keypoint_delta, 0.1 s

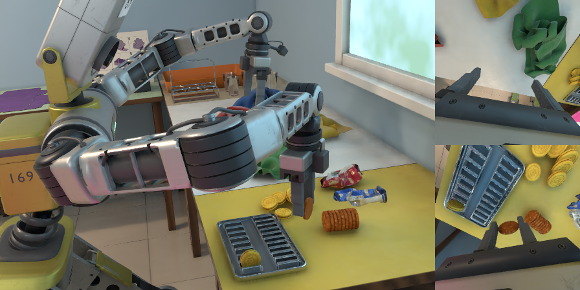R 137 425 785, 0 100 0, 53 0 85, 42. L 80 333 1282, -14 99 -3, 21 0 -98, 110. Base. Camera 514, -3 35 94, 100 7 0

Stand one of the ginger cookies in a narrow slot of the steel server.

R487500482487499515510500484 L500500500 B500500500
